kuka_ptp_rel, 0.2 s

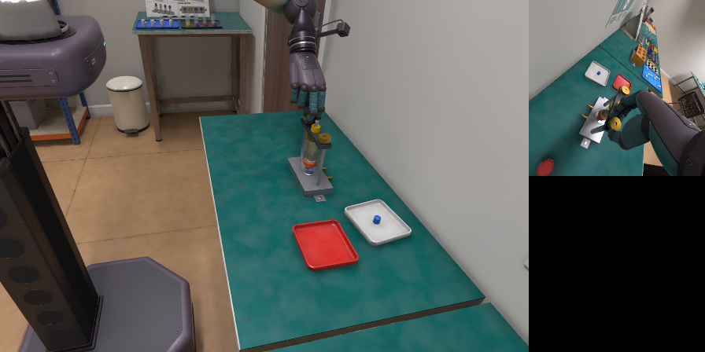R joints -47 81 -66 82 -142 -56 -99, 588 -16 149, 0 2 -100, -4 -100 -2, 18, tips 14 30 124, 23 63 125, 6 63 125, -10 42 56, -22 42 51. Torso joints 820. Base. Camera 306 -677 485, 21 78 -59, 97 -23 5

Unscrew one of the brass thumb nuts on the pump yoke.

PTP_REL {A1 3.28, A2 -9.42, A3 9.46, A4 9.13, A5 0.93, A6 22.01, A7 -24.60}
GRIP(3.2)
